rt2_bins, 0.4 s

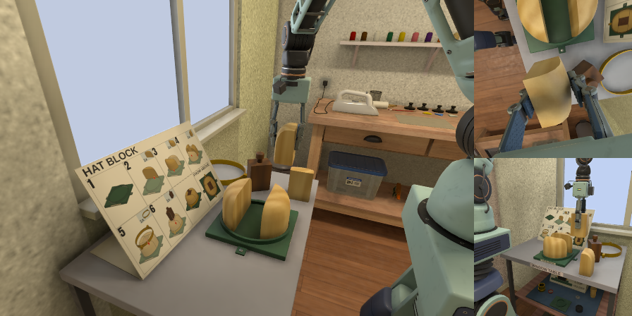R 398 -253 223, 0 0 -100, 99 10 0, 56. Base. Camera 249 442 496, 36 -83 -43, -91 -41 2

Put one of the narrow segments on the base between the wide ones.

0 133 158 136 128 129 187 167 128 128 128
